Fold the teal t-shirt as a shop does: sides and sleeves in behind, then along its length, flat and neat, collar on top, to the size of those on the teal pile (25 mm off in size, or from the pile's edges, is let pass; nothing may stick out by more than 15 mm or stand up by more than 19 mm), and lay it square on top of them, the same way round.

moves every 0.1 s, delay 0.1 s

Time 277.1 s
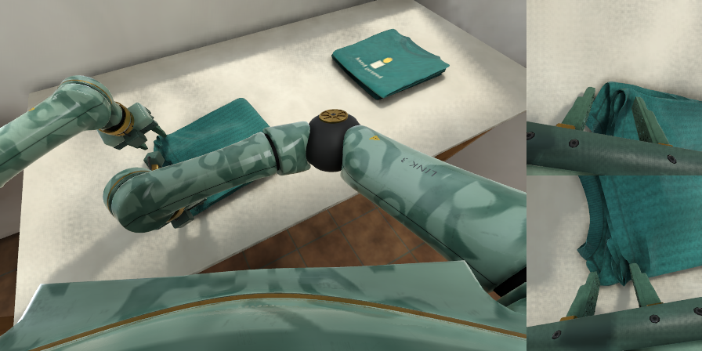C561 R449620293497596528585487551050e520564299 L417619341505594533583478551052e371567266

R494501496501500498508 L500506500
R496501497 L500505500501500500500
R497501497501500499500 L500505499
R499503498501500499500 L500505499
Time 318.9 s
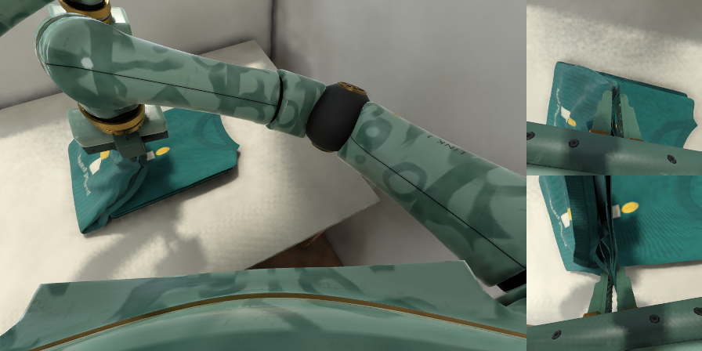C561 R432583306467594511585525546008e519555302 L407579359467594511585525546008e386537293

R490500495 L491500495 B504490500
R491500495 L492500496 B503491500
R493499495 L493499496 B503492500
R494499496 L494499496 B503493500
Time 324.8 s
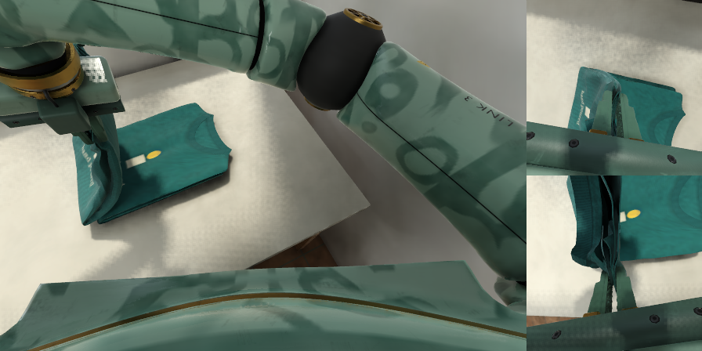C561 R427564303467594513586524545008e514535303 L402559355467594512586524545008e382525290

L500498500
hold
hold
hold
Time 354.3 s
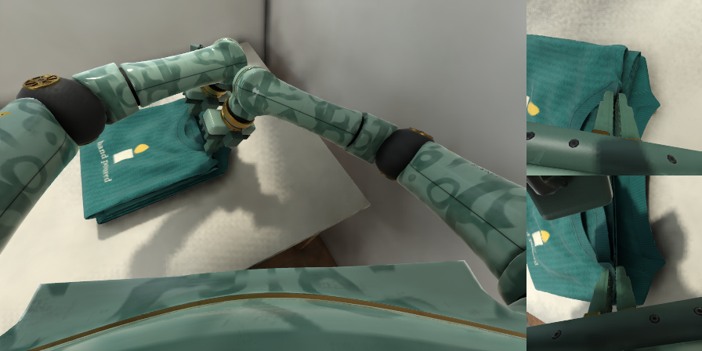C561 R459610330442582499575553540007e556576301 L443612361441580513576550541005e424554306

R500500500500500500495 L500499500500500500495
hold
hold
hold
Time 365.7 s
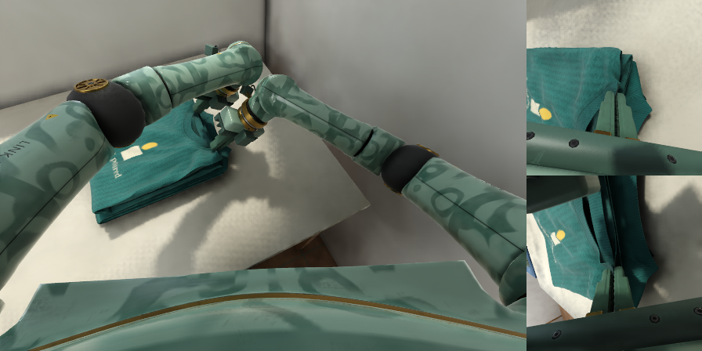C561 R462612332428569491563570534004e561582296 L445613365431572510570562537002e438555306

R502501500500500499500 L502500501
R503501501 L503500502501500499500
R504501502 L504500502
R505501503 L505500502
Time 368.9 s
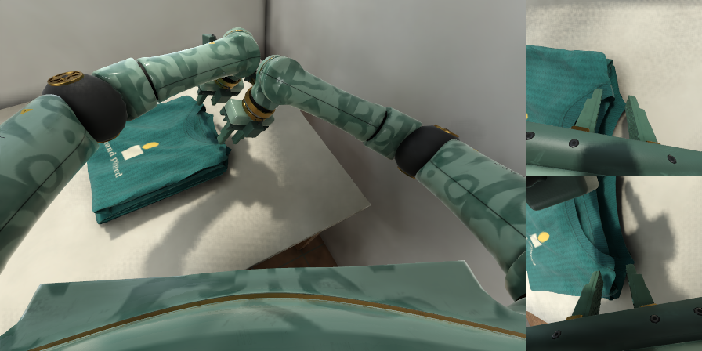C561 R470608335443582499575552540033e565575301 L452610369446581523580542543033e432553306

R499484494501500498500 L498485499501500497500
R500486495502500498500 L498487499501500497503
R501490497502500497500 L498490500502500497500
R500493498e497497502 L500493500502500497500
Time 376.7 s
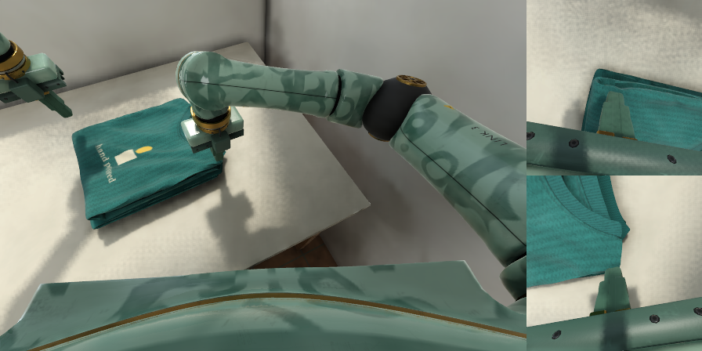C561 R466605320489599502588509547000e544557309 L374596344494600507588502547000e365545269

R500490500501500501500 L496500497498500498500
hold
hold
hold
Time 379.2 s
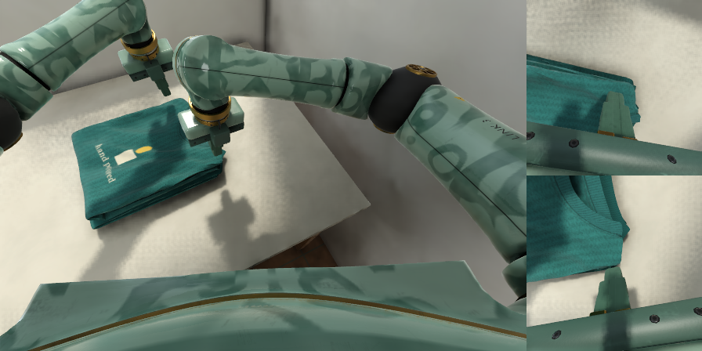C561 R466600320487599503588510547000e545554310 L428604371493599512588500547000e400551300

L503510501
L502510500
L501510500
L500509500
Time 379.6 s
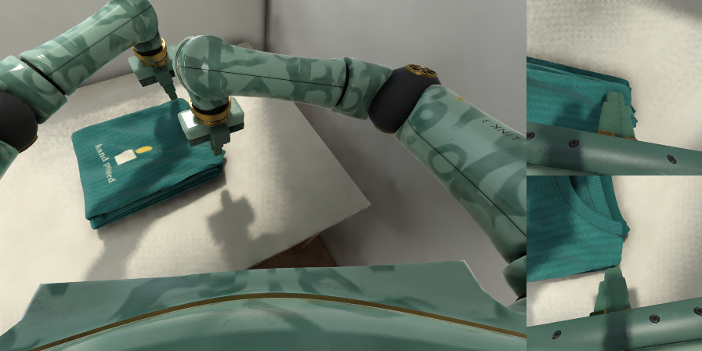C561 R466600320487599503588510547000e545554310 L429608372493599512588500547000e402552300

L500508499
L500506499
L500504500
L500503500
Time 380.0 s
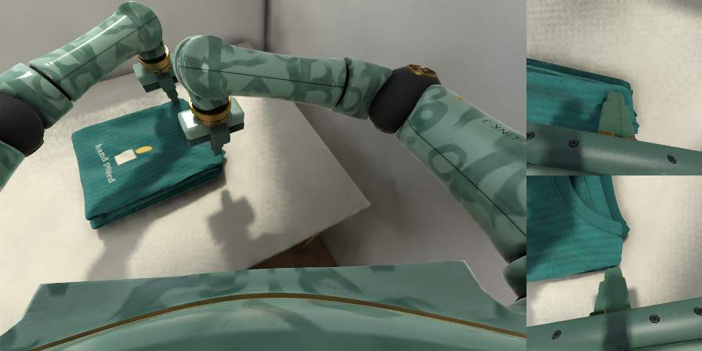C561 R466601320487599503588510547000e545554310 L429612372493599512588500547000e402554300

L501503500
L501502499
L500501499
hold
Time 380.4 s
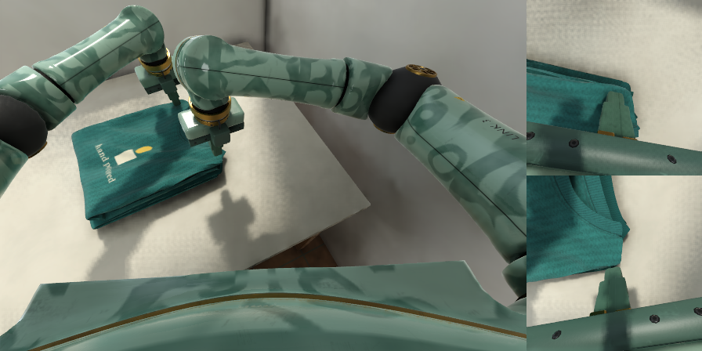C561 R466601320487599503588510547000e545554310 L429613372493599512588500547000e403555300

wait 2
L500500500
L501501500
hold
L501501500
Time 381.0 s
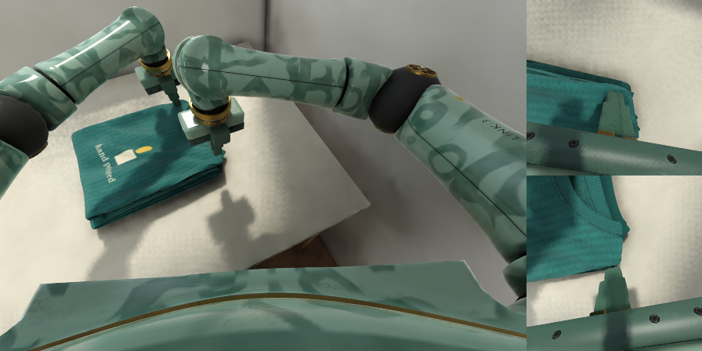C561 R466601320487599503588510547000e545554310 L429614372493599512588500547000e403555300

hold
L502500500
L504499501
L504499502
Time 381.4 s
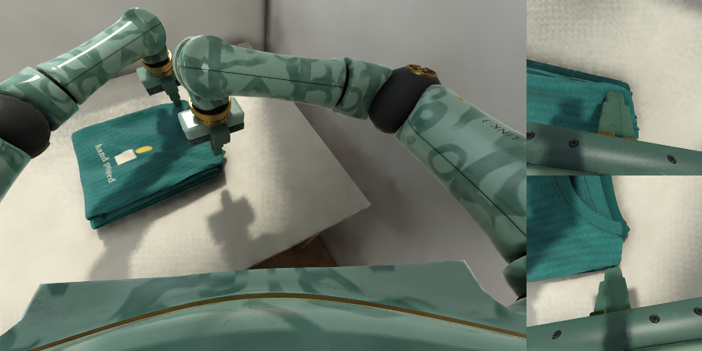C561 R467601320487599503588510547000e545554310 L430614372493599512588500547000e403555300

L504499502
L504500502
L503500501
L502499500
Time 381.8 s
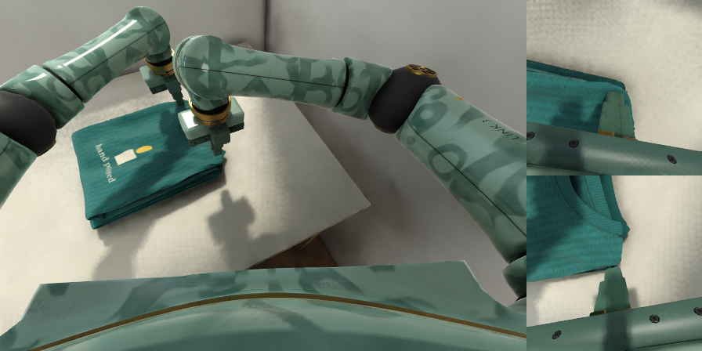C561 R466601320487599503588510547000e545554310 L432614373493599512588500547000e405555301

L501499500
hold
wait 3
L500497499
L499495499
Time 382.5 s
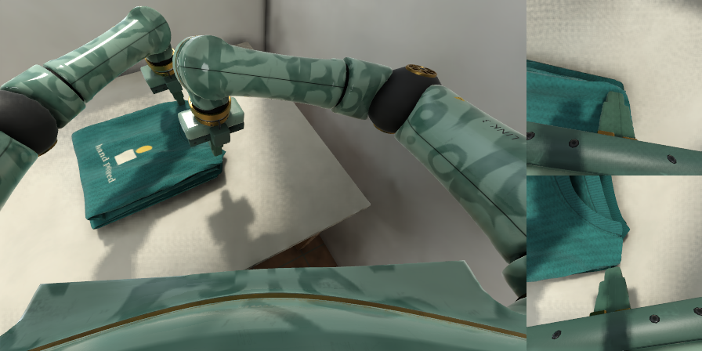C561 R466600320487599503588510547000e545554310 L432614373493599512588500547000e406555301

L498494499
L497494498
L495496496
L493499495
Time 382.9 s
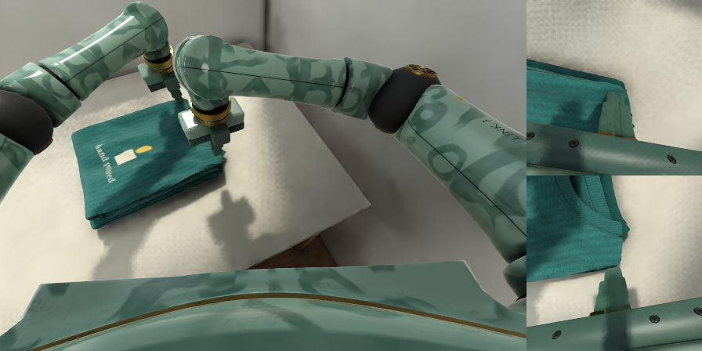C561 R466601320487599503588510547000e545554310 L431612373493599512588500547000e404554301

L494503497
L498504499
L500505499
L500506499
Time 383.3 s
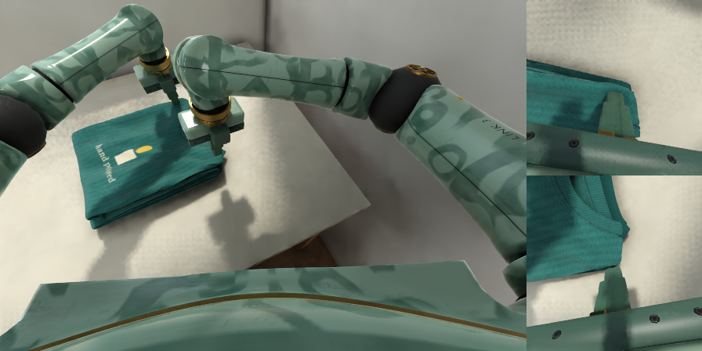C561 R467601320487599503588510547000e545554310 L429613372493599512588500547000e402555300

L500506499
L500504499
L501502500
L502501501
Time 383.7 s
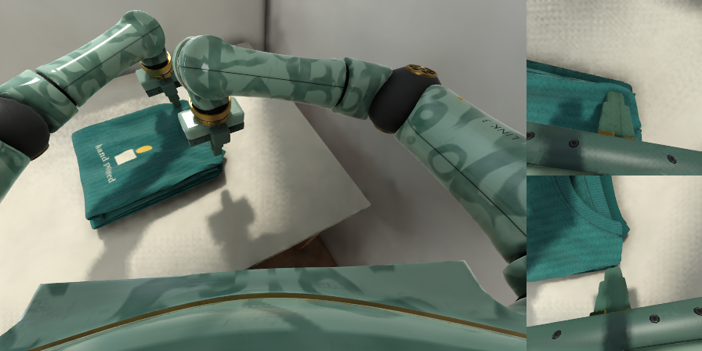C561 R466600321487599503588510547000e545554310 L429615372493599512588500547000e403556299

L503501501
L504501502
L505501502
L505501502
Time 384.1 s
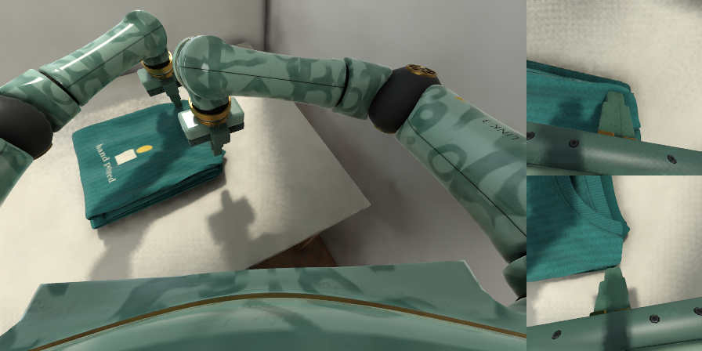C561 R467601321487599503588510547000e545554310 L430615372493599512588500547000e404556300

L504501501
L504501501
hold
hold
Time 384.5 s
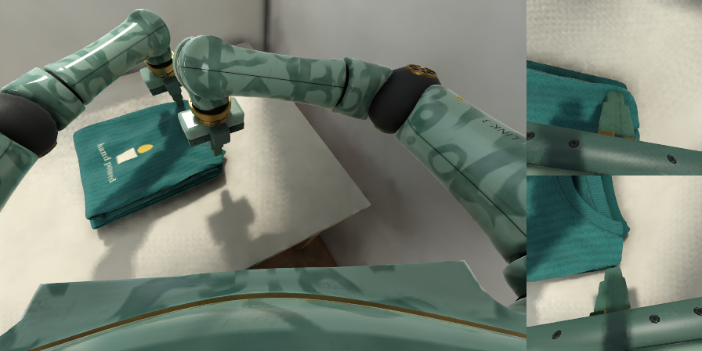C561 R467600321487599503588510547000e545554310 L431615373493599512588500547000e406556301

hold
L502500500
L503500501
L504501501
L503500501
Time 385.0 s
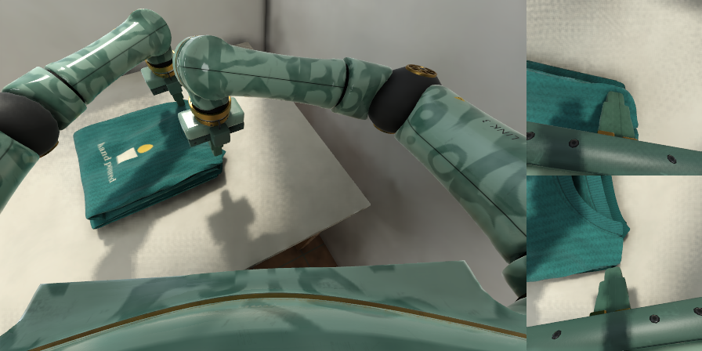C561 R467600321487599503588510547000e545554310 L432615373493599512588500547000e406556301

L502498500
L501496500
L500493500
L500490499
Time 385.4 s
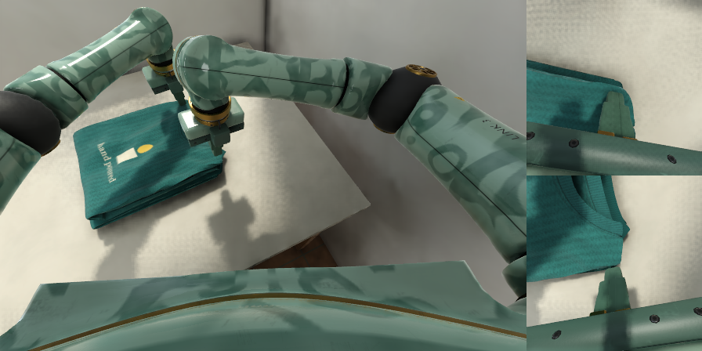C561 R466600320487599503588510547000e545554310 L432615373493599512588500547000e407555301

L500488499
L500486499
L497484498
L493483496
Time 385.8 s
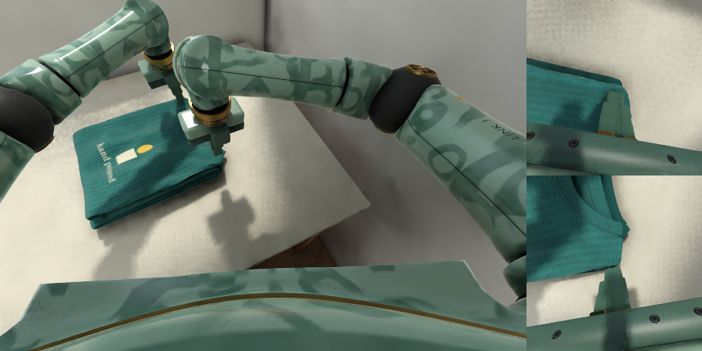C561 R466600320487599503588510547000e545554310 L432610373493599512588500547000e405553301

L488481493499500499500
L483480491
L480483490
L478487489499500500500
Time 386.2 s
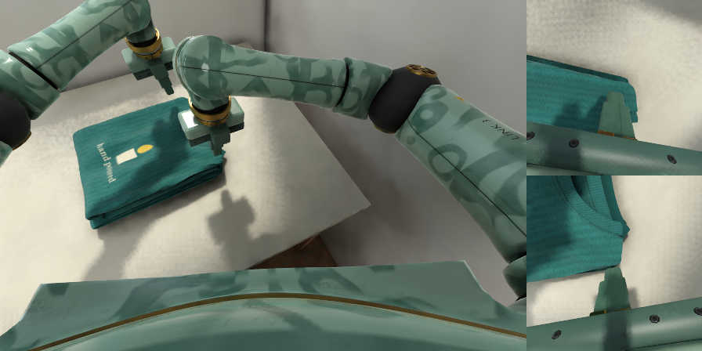C561 R466600320487599503588510547000e545554310 L427602371494599512588500547000e399550299

L474490487
L471493485498500499500e476493486
L466495482
L462495480
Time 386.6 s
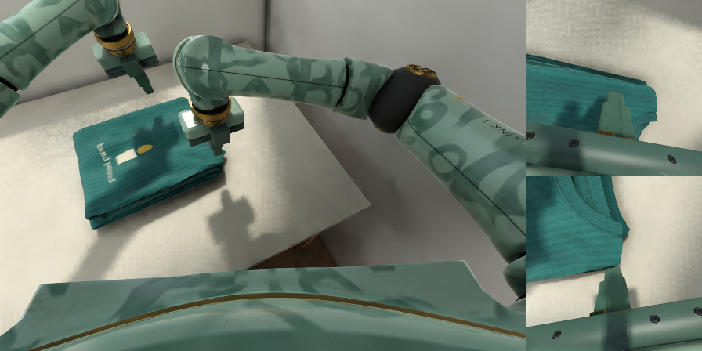C561 R466601320487599503588510547000e545554310 L416597365495599510588500547000e389548294

L459496477498500500500
L458497477498500499500
L459498478
L461498479498500499500
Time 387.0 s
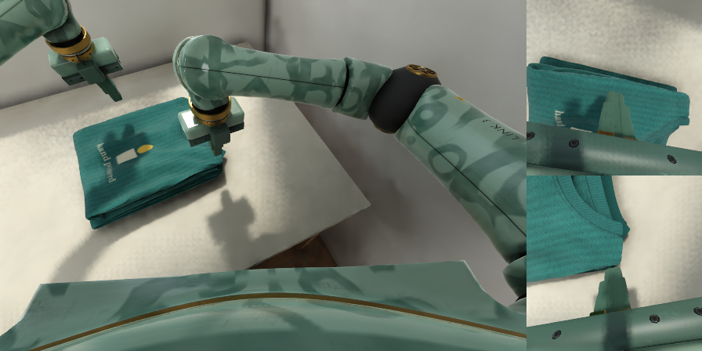C561 R466600320487599503588510547000e545554310 L398596356496600509588500547000e377547284

L466498482
L471499484
L475500486499500500500
L478500488
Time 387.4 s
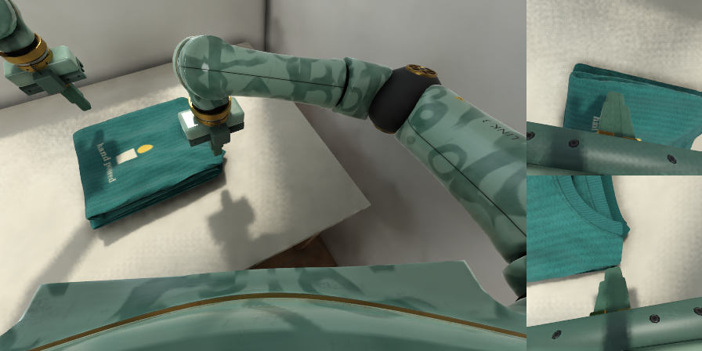C561 R466600320487599503588510547000e545554310 L383595348497600507588500547000e369546274

L481500490499500500500
L484501491
L488501492499499500500
L493500495
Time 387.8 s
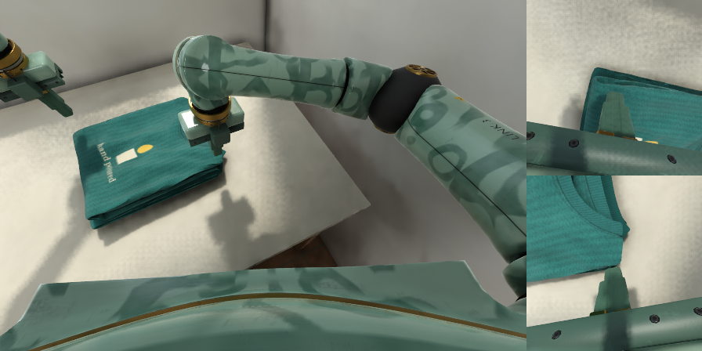C561 R467600320487599503588510547000e545554310 L374595344497600506588500547000e366545269

L496500497499500500500
L499500499
hold
hold
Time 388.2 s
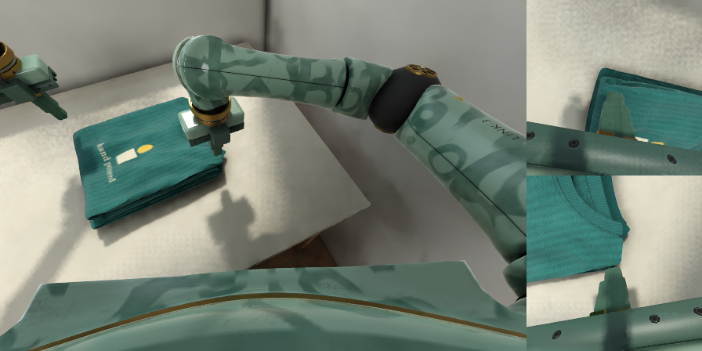C561 R467600320487599503588510547000e545554310 L372596343497600504588500547000e365545269

L500503498
L500508497
L499513496499500499500
L499517496
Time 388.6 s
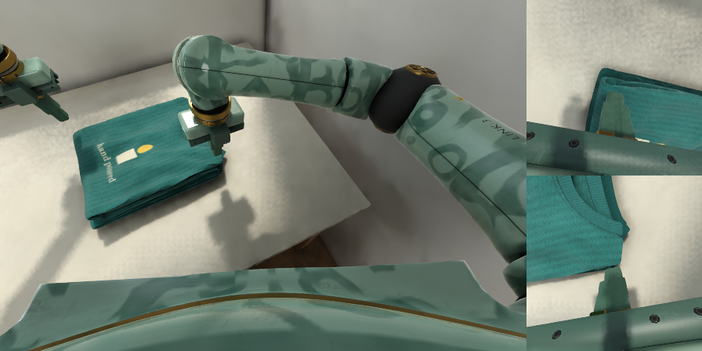C561 R466600320487599503588510547000e545554310 L372598342497600504588501547000e365546268

L499518497
L500517497
L500514498
L500512499499500500500
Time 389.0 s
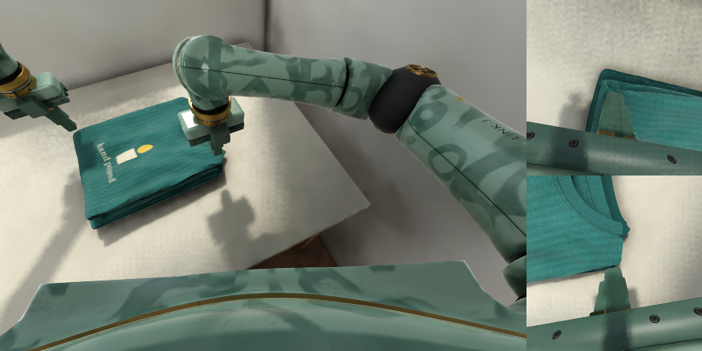C561 R466600320487599503588510547000e545554310 L371605341498600503588500547000e365548267

L501510500499500499500
L501510500
L501508500
L500507500499500500500
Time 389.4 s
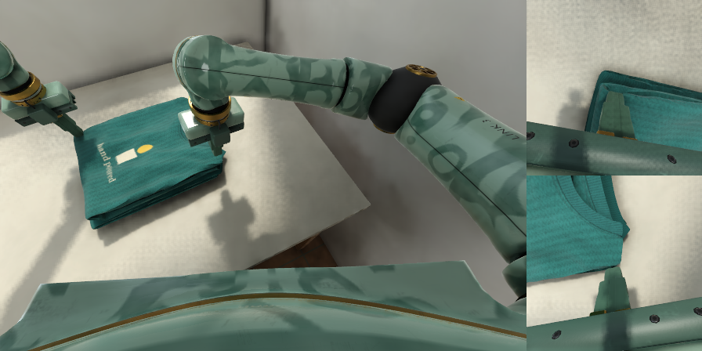C561 R466600320487599503588510547000e545554310 L371611341499600502588500547000e366551268

L500506500
L501505499
L500503499
L500503499
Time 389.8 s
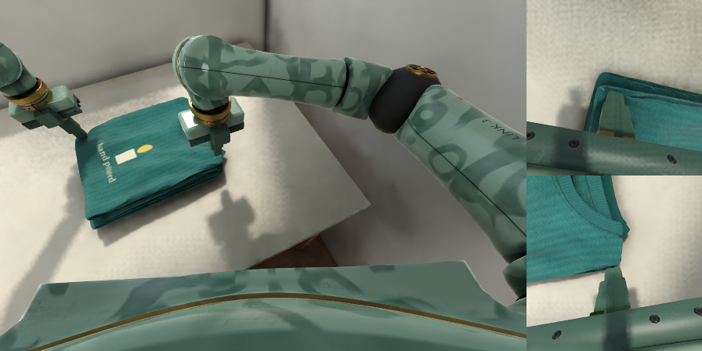C561 R466601320487599503588510547000e545554310 L371613341499600501588500547000e366552268

hold
L500502500
L500501500
hold
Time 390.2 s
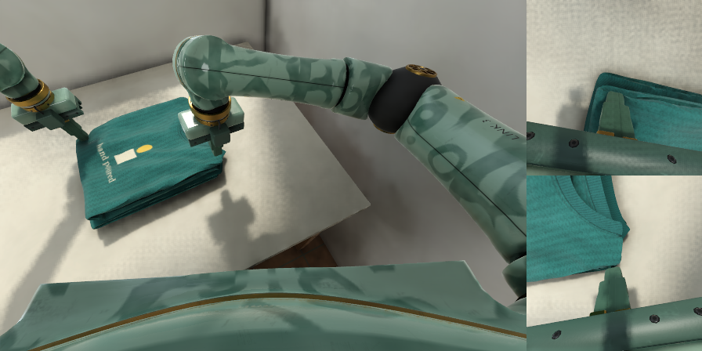C561 R466600321487599503588510547000e545554310 L371614341499600501588500547000e367552268

hold
L500501500
L500502500
L499502499
L499503499
